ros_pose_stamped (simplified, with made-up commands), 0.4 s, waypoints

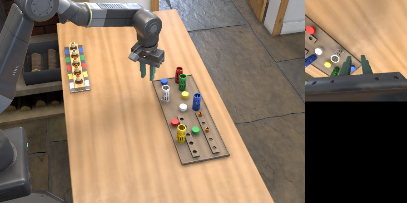R 646 124 114, 0 0 -100, -72 69 0, 25. Base. Camera 359 -895 1040, 20 68 -71, 96 -28 0
pose: {position: {x: 0.6456, y: 0.1242, z: 0.1136}, orientation: {x: 0.393, y: -0.919, z: -0.002, w: 0.001}}
gripper: {position: 0.0249}
base: {forward: 0.0000, left: 0.0000, turn_left: 0.000}

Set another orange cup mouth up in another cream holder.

pose: {position: {x: 0.7494, y: 0.0144, z: 0.0986}, orientation: {x: 0.393, y: -0.920, z: 0.000, w: 0.000}}
base: {forward: 0.0000, left: -0.0001, turn_left: 0.000}
